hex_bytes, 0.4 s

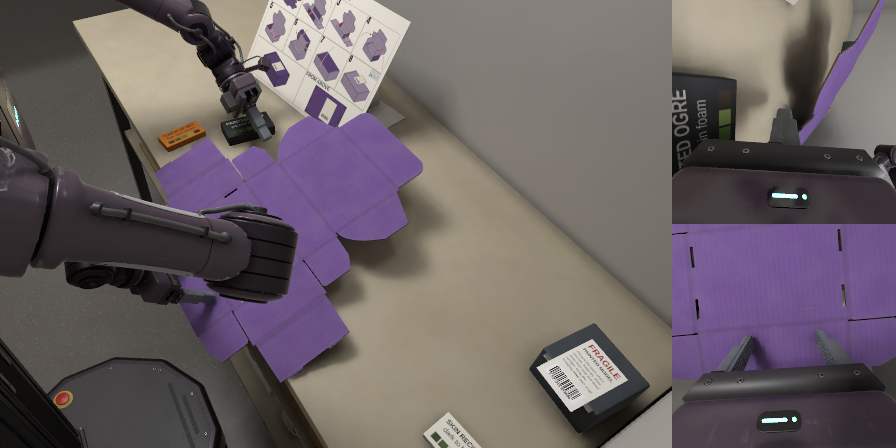R -210 824 570, 60 70 38, 54 0 -84, 90. L -110 770 906, 53 54 -65, 29 -84 -46, 0. Base. Camera 1665, 4 76 65, 100 -6 0

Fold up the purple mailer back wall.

8008008008008008002E97888C39B77997307F6FFF800800800
